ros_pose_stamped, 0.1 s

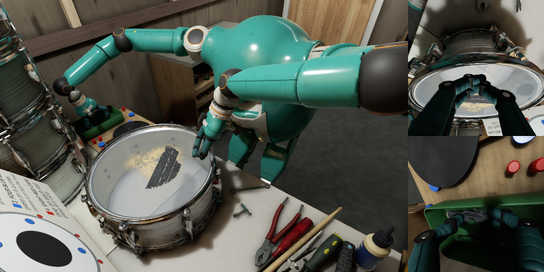R 416 -569 788, -34 0 -94, 93 -15 -33, 45, tips 0 -30 145, 12 31 145, -12 32 146. L 390 25 914, 34 -28 -90, 74 67 7, 0, tips 0 -5 139, 12 9 138, -12 2 143. Base. Camera 718 377 1378, -55 -54 -64, -66 75 -7
right_pose: {position: {x: 0.4156, y: -0.5694, z: 0.7880}, orientation: {x: -0.747, y: -0.643, z: 0.129, w: 0.113}}
right_gripper: {position: 0.0446}
right_thumb: {thumb_x: 0.0000, thumb_y: -0.0305, thumb_z: 0.1453}
right_index: {index_x: 0.0115, index_y: 0.0305, index_z: 0.1453}
right_middle: {middle_x: -0.0115, middle_y: 0.0321, middle_z: 0.1457}
left_pose: {position: {x: 0.3902, y: 0.0253, z: 0.9141}, orientation: {x: 0.402, y: 0.887, z: -0.061, w: 0.218}}
left_gripper: {position: 0.0000}
left_thumb: {thumb_x: 0.0000, thumb_y: -0.0047, thumb_z: 0.1394}
left_index: {index_x: 0.0115, index_y: 0.0086, index_z: 0.1376}
left_middle: {middle_x: -0.0115, middle_y: 0.0018, middle_z: 0.1435}
base: {forward: 0.0000, left: 0.0000, turn_left: 0.000}

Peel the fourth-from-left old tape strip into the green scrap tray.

right_pose: {position: {x: 0.4143, y: -0.5698, z: 0.7812}, orientation: {x: -0.744, y: -0.640, z: 0.143, w: 0.126}}
right_gripper: {position: 0.0731}
right_thumb: {thumb_x: 0.0000, thumb_y: -0.0395, thumb_z: 0.1453}
right_index: {index_x: 0.0115, index_y: 0.0545, index_z: 0.1463}
right_middle: {middle_x: -0.0115, middle_y: 0.0541, middle_z: 0.1457}
left_pose: {position: {x: 0.3901, y: 0.0278, z: 0.8971}, orientation: {x: 0.400, y: 0.891, z: -0.061, w: 0.208}}
left_thumb: {thumb_x: 0.0000, thumb_y: 0.0050, thumb_z: 0.1460}
left_index: {index_x: 0.0115, index_y: -0.0039, index_z: 0.1461}
left_middle: {middle_x: -0.0115, middle_y: -0.0038, middle_z: 0.1465}
